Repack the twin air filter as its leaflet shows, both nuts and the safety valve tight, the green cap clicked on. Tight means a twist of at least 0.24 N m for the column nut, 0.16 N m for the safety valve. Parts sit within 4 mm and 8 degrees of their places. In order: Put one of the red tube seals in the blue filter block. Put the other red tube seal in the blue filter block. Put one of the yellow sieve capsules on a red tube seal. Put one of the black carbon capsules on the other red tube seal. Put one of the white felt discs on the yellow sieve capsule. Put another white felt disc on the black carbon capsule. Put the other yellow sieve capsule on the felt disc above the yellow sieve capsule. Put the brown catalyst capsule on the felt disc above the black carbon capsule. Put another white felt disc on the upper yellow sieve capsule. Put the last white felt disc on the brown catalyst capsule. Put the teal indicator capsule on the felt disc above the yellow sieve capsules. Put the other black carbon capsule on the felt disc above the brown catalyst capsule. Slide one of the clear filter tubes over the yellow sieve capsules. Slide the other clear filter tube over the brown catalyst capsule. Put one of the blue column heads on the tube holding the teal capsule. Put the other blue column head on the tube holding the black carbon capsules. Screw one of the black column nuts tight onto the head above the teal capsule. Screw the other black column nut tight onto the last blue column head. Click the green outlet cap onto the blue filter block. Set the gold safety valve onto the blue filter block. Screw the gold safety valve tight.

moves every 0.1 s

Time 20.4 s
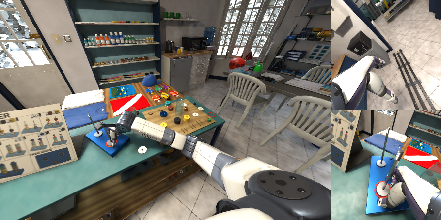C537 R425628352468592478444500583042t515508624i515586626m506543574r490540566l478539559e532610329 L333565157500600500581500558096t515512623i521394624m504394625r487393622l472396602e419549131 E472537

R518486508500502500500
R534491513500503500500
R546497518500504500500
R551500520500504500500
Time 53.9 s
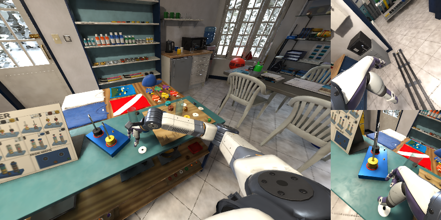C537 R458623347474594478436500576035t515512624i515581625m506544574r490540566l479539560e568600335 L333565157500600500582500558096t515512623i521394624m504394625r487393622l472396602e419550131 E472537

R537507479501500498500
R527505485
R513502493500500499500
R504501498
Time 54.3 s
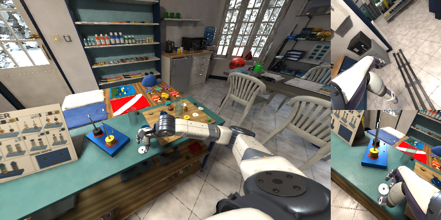C537 R470625340475595479436500577035t515512624i515581625m506544574r490540566l479539560e580599331 L333565157500600500581500558096t515512623i521394624m504394625r487393622l472396602e419550131 E472537

hold
hold
hold
R498508504
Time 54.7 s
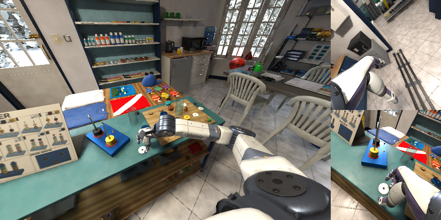C537 R470625341475595479436500576035t515512624i515581625m506544574r490540566l479539560e580599331 L333565157500600500581500558096t515512623i521394624m504394625r487393622l472396602e419550131 E472537

R497516509
R496522512
R496522511
R497519507
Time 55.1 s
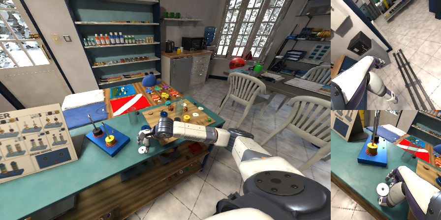C537 R469634345476595479435501576035t515512624i515581625m506544574r490540566l479539560e579601330 L333565157500600500581500558096t515512623i521394624m504394625r487393622l472396602e419549131 E472537

R499514503
R500507501
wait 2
R500500500
hold
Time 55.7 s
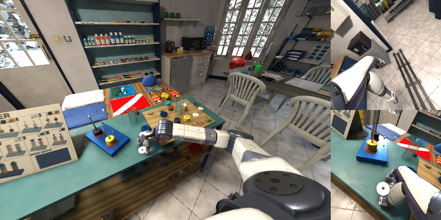C537 R468637345475595479436500576035t515512624i515581625m506544574r490540566l479539560e579602329 L333565157500600500581500558096t515512623i521394624m504394625r487393622l472396602e419549131 E472537

Rt500512500i500488500
hold
Rt500511500i500488500
Rt500500499i500498500
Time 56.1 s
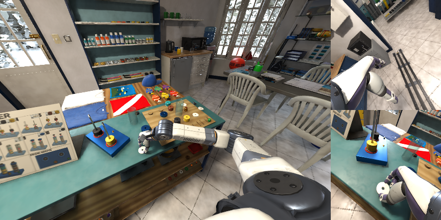C537 R468636345475595479436500576021t515522625i515571626m506543574r490540566l479539560e579602329 L333565157500600500581500558096t515512623i521394624m504394625r487393622l472396602e419549131 E472537

Rt500504499i501494499m500500499r500500499l500500499
Rt500509498i501490498m500500497r500500497l500500497
Rt500510499i501489498
R500501500t500510498i501490498m500500497r500500497l501500497
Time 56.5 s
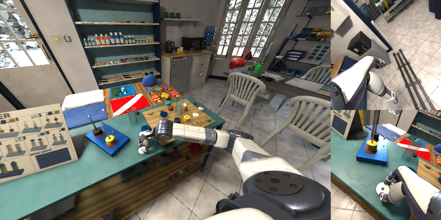C537 R468636345475595479436500576016t515524624i515567625m507544571r490540563l479539557e579602329 L333565157500600500581500558096t515512623i521394624m504394625r487393622l472396602e419550131 E472537

Rt501511498i502489497m500500497r500500497
Rt501512497i502488496m500500497l501501498
R499495500t501513497i502487496m500500497r500500497l500500498
R496483501e495492507
R489469502t501511497i501489497m500500497r500501497l500500498e487489513
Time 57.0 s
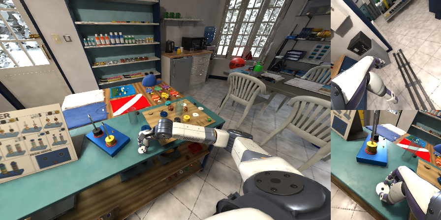C537 R468635345475595479436500576016t515524624i516566625m507544567r490540560l479540554e578601330 L333565157500600500581500558096t515512623i521394624m504394625r487393622l472396602e419549131 E472537

R479460503501500500500t500507498i500494498m500500497l500501498e475489517
R470456504501500500500t500505499i500495499m500501498
R463454506502499501500r499502500l500501499
R461455506l500501500
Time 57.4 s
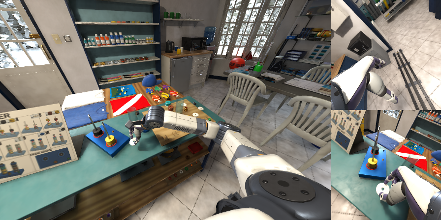C537 R457616347475595480435499576016t515524624i515567625m507544564r490541557l478541552e565597337 L333565157500600500581500558096t515512623i521394624m504394625r487393622l472396602e419549131 E472537

R461456506502500501500
R461455506
R461456506502500501500
R460456506
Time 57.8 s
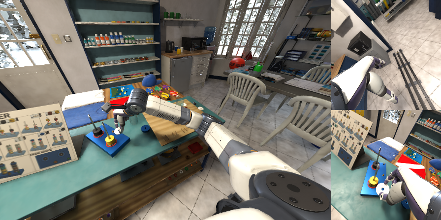C537 R441598350474595482435496576016t515524624i515567625m507545564r490542558l478541552e545589343 L333565157500600500581500558096t515512623i521394624m504394625r487393622l472396602e419549131 E472537

R460458505502500500500
R464469505e462475502
R471489504502500501500e474486499
R482503503t500507499i501493499
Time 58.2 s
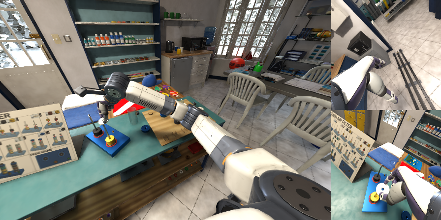C537 R427586352474595484435495576016t515524624i515567625m507545564r490542558l478541552e529580344 L333565157500600500581500558096t515512623i521394624m504394625r487393622l472396602e419549131 E472537

Rt500506499i500494499
Rt500505499i500495499
Rm500500501
R500500500
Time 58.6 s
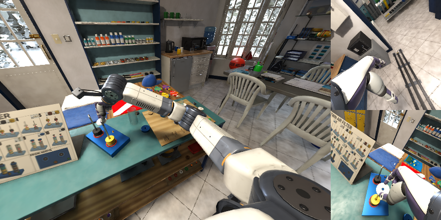C537 R424587352473595484435494576016t515524624i515567626m507545564r490542558l478541552e528580343 L333565157500600500581500558096t515512623i521394624m504394625r487393622l472396602e419550130 E472537

hold
R500501501498500501500
R501502501495500503500
R502503502491501505500
